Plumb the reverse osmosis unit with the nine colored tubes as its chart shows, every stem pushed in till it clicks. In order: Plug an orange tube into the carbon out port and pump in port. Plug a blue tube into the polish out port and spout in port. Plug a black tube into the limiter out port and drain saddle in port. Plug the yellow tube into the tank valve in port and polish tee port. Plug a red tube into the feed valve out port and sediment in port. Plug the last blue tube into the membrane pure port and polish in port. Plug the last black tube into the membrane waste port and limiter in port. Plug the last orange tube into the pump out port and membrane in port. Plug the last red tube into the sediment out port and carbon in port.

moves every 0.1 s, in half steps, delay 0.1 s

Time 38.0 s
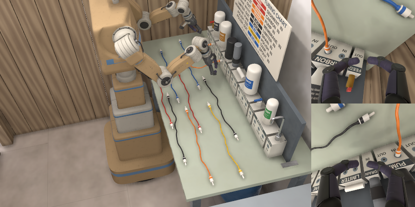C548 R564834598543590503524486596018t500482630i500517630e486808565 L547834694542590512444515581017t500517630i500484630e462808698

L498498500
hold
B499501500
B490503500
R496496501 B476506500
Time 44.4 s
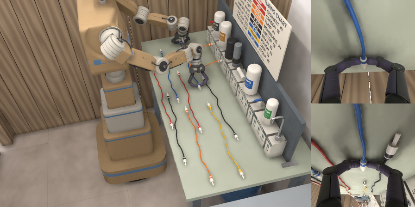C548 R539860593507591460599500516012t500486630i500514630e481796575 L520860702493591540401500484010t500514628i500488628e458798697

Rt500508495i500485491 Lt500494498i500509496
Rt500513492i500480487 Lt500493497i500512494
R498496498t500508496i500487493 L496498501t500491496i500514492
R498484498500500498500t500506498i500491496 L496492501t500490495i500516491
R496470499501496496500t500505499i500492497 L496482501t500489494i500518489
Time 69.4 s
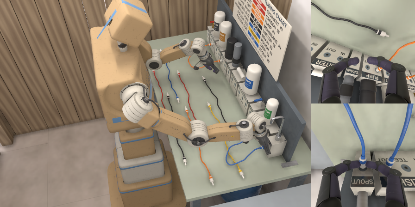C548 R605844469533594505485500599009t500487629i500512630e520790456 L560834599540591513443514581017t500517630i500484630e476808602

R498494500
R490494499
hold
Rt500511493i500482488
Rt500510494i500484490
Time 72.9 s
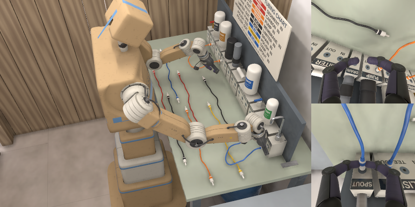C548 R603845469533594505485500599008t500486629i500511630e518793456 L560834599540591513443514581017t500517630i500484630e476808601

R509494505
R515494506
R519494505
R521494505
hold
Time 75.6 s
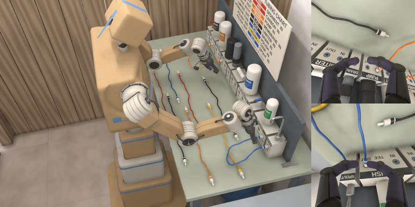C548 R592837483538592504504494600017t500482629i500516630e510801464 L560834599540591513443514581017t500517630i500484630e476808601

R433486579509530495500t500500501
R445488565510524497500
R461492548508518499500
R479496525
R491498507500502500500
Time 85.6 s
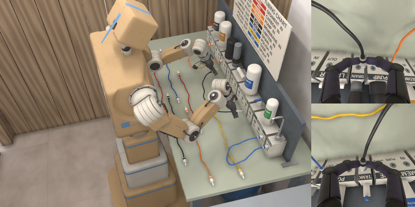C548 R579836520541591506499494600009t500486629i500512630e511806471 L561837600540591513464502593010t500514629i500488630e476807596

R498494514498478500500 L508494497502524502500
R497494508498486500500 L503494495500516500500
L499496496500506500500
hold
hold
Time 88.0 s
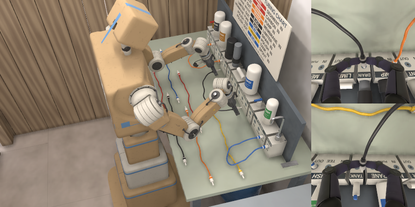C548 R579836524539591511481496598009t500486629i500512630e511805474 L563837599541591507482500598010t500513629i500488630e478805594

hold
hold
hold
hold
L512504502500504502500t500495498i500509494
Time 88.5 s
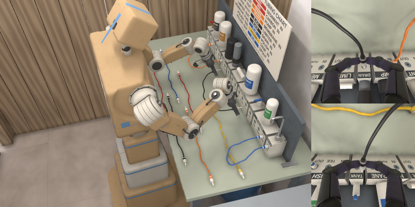C548 R579836524539591511481496598009t500486629i500512630e511805474 L563837599541591507482500598010t500513629i500488630e478805594

L527512504501506504500
L539518506499508506500i500510494
L539522504499508506500t500493496i500512493
L527520504t500491495i500514491
L512514502t500490494i500516490
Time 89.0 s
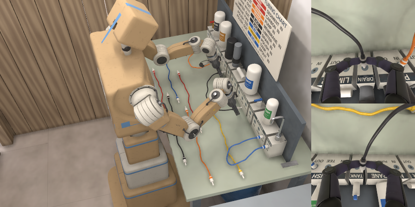C548 R579836524539591511481496598009t500486629i500512630e511805474 L572842600536593505487500599009t500514629i500488629e485799599

L502506500t500489494i500518489
Lt500492496i500513492
Lt500496498i500508496
hold
Lt500495498
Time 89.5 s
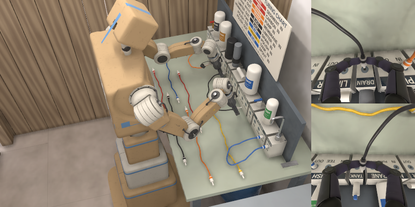C548 R579836524539591511481496598009t500486629i500512630e511805474 L573844600537593505487500599010t500514629i500488629e486797600

L502496500
L506496501500498502500
L508496501
L508498501
L508496501
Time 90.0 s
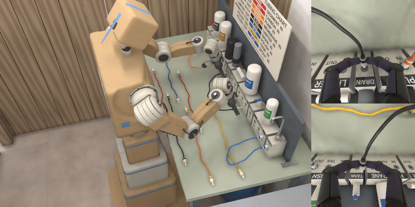C548 R579836524539591511481496598009t500486629i500512630e511805474 L575844601536593505486500599010t500514630i500488630e488795600

L508496503
hold
L500496500
Lt500493496i500511494
Lt500492495i500513492
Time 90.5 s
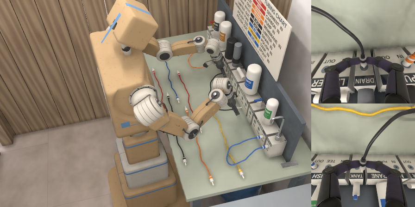C548 R579836524539591511481496598009t500486629i500512630e511805474 L577844601536593505487500599010t500514630i500488630e489793601

Lt500490494i500515491
Lt500489494i500517490
L500496500t500488493i500519488
L504496501t500488492i500519487
L510496501t500487492i500521487
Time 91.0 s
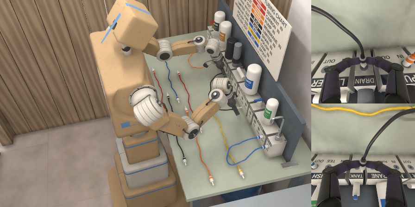C548 R579836524539591511481496598009t500486629i500512630e511805474 L577844601536593505487500599009t500513629i500488629e490793601

L516494500
L516494502
L516494502
L518494501
hold
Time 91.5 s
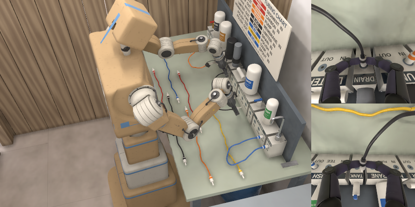C548 R579835524539591511481496598009t500486629i500512630e511805474 L580844602535593505486499599009t500513629i500488629e493789601

R500498500500498500500
L500494498
L496494499
L496494499
hold
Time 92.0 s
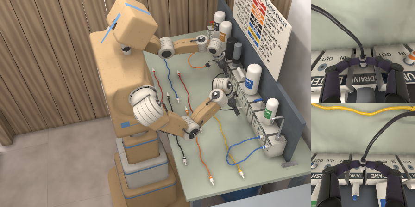C548 R579836524539591511480496598009t500486629i500512630e511805475 L580844602536593505486500599009t500513629i500488629e492789601

hold
hold
R498498498 Lt500491495i500515492
Lt500498499i500504499
Lt500502500i500499500
Lt500503500i500497500
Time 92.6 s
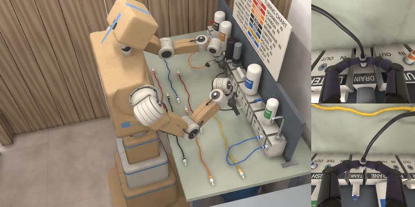C548 R579836524539591511480496598009t500486629i500512630e511805474 L580844602536593505486500599010t500514629i500487630e492790601

hold
hold
L493492497
L490478497500498500500
L481468497498492498500t500501500i500499500
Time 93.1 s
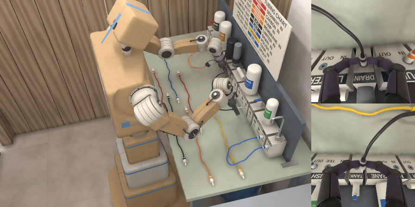C548 R579836524539591511480496598009t500486629i500512630e511805474 L580844602536593505487500599015t500516629i500485630e492790601

L469468498495482497500
L460476500495474495500t500501501
L454482501495470495500
L452488501495466495500i500499501
L450490501493466495500
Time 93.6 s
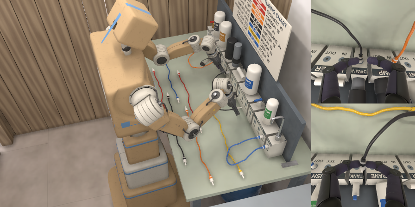C548 R579836524539591511480496598009t500486629i500512630e511805474 L571837602539592509466505594017t500517630i500484630e485799599

L452490501493466495500
L453490499493466495500
L455490498495468495500
L464490499495474497500
L474494500498482498500
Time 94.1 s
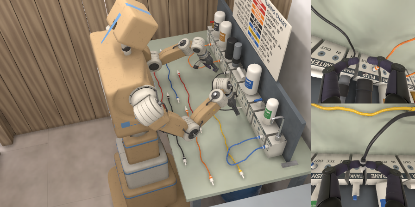C548 R579836524539591511480496598009t500486629i500512630e511805474 L559835602540590515441512580018t500517630i500483631e474807597

L488496500
L496496501500498500500
hold
L498498498
hold
B500502500
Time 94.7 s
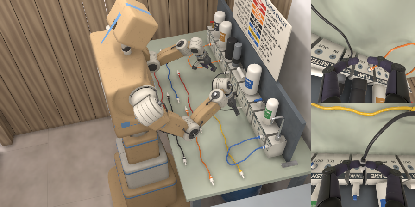C548 R579836524539591511480496598009t500486629i500512630e511805474 L556834602539590517435514575018t500517630i500483631e472809597

B501509500
B503522499
B504535499
B505547499
B505554498
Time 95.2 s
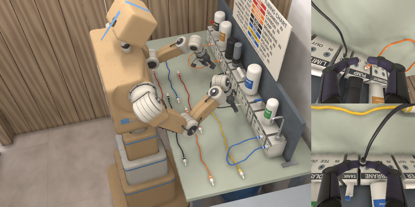C548 R578836532539591511481496598009t500486629i500512630e510805484 L555834610539590518435513575018t500517630i500483631e471809607

B506558498
B507560498
B506556498
B505550499
B504541499
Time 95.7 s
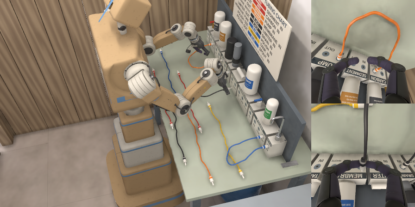C548 R573836563539591511481497598009t500486629i500512630e504805513 L550834641539590517436514575018t500517630i500483631e466809637

B503528499
B501514500
hold
hold
hold
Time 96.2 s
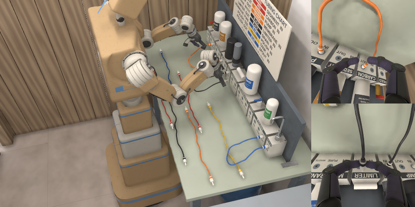C548 R570836575539591511481497598009t500486629i500512630e502805526 L548834654539590517436514575018t500517630i500483631e464809649

hold
hold
hold
hold
R508506497497500505500
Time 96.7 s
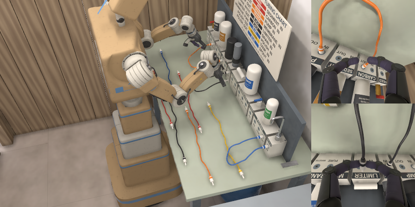C548 R570836575539591511481497598009t500486629i500512630e502805526 L548834654539590517436514575018t500517630i500483631e464809649

R518516495495500509500
R527526494494500513500
R529530494494498513500t500507496i500489495
R520524497t500509495i500487493
R508514497498500500500t500510494i500485492
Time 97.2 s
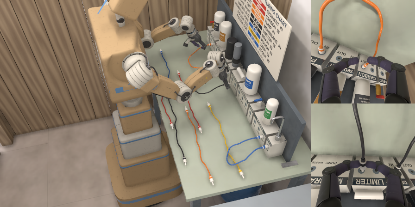C548 R576842574531595507481499598009t500486629i500512630e508799528 L548834653539590517436514575018t500517630i500483631e464809649

R502506498t500509494i500487492
Rt500505497i500492496
hold
hold
hold
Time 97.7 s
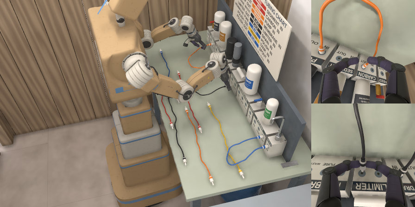C548 R578844574531595506481500598009t500486629i500512630e509798528 L548834653539590517436514575018t500517630i500483631e464809649

hold
hold
R496496501
hold
hold
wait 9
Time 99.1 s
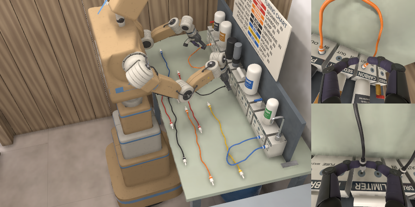C548 R577844574531595506481500598009t500486629i500512630e509798528 L548834653539590517436514575018t500517630i500483631e464809649

R504498497502502498500
R510498497501506496500
R510498499
R510498501
R510496501
R510496501
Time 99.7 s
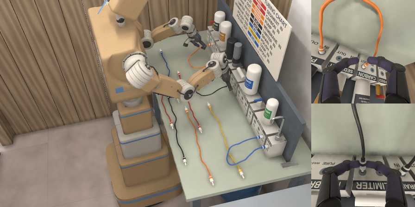C548 R580845574533594505484500599009t500486629i500512630e511797527 L548834653539590517436514575018t500517630i500483631e464809649

hold
hold
R500496498t500506497i500490495
Ri500491495
Rt500505497
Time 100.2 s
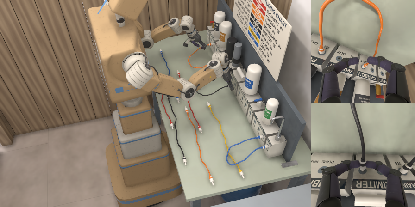C548 R582844575533594505483500599009t500486629i500512630e512796528 L548834653539590517436514575018t500517630i500483631e464809649

Rt500507496i500489494
R500496500t500509495i500486492
R506496499t500510494i500484490
R510496501t500512493i500482489
R514496502t500513492i500480487
R516496502
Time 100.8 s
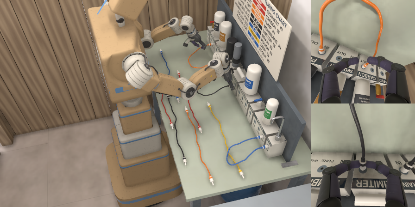C548 R583844575533594505483500599008t500487629i500512630e513795528 L548834653539590517436514575018t500517630i500483631e464809649

R516494502t500512493
R516494502
R514496502
R506494501
R500494498
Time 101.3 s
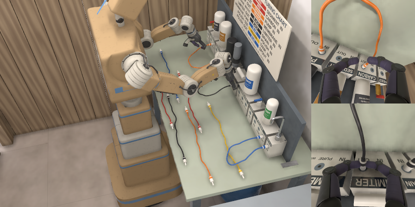C548 R585845575532594505483501599008t500487628i500512630e515792529 L548834653540590517436514575018t500517630i500483631e464809649

R493494497
hold
hold
Rt500510494i500482489
Rt500504498i500492496
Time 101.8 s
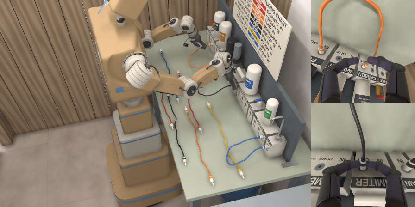C548 R585845575533594505483500599008t500487629i500512630e514793528 L549834654539590517436514575018t500517630i500483631e464809649

Rt500499500i500501500
Rt500497500i500502500
Ri500503500
Rt500498499
hold
Rt500499500
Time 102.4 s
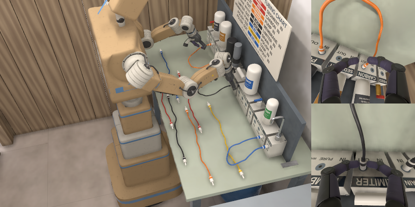C548 R585844575533594505483500599015t500484629i500516631e514793528 L548834653539590517436514575018t500517630i500483631e464809649

R496496499t500500501i500501500
R493484497t500500501
R491472495502502500500t500500501
R484468484504508497500
R477468469506516497500
R476476457509522495500
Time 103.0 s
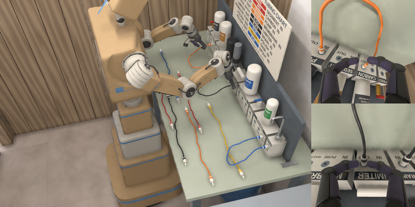C548 R583840574534594506486499599017t500483630i500517631e512795528 L548834654539590517436514575018t500517630i500483631e464809649

R475482451511526494500
R472486449509528495500
R473488451509526495500
R478488459507522495500
R484490470506516497500
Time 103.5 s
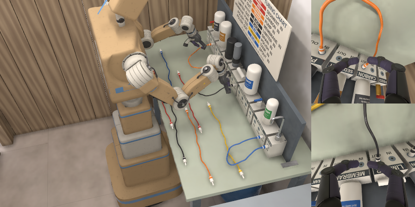C548 R577835561540591507509489599017t500483630i500517631e502806521 L548834653539590517436514575018t500517630i500483631e464809649

R489494483504510499500
hold
hold
hold
hold
hold
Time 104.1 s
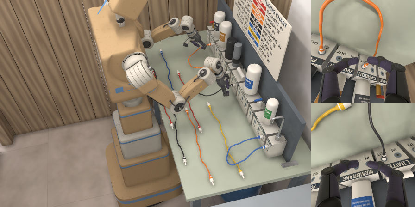C548 R575834557542591506517486598017t500483630i500517631e500808519 L548834653539590517436514575018t500517630i500483631e464809649

B499497500
B498489498
B496479497
B494470496
R497498492 B493463494
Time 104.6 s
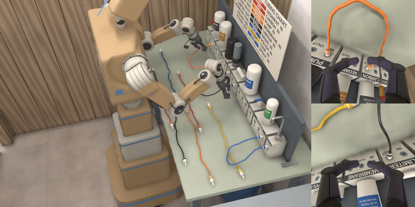C548 R575834550542591506517486598017t500483630i500517631e500808514 L549834647540590516436514576018t500517630i500483631e465809644

B491456493
B490448493
B489443492
B488442491
B487438491
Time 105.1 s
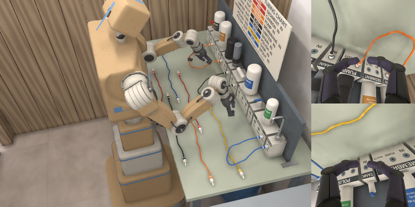C548 R576834518542591504520486597017t500483630i500517631e500808487 L553834616540590515438514578018t500517630i500483631e468809618

B488439491
B488440491
B489443491
B489446492
B490453493
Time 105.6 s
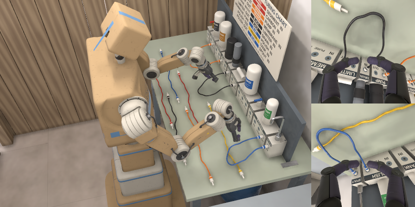C548 R576834484542591503523486596017t500483630i500517631e499808451 L556834582540590514441514579018t500517630i500483631e472809583

B492460494
B494467495
B495475496
B497486498
hold
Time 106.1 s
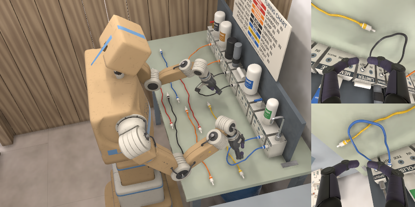C548 R575834459542591503525486596017t500483630i500517631e497808429 L557834557541590514443514581018t500517630i500483631e473809562

hold
hold
hold
Rt500499500i500501500 L497496496t500501500i500499500
R497500496500506500500t500495500i500504500 L496500499500492500500t500504500i500496500
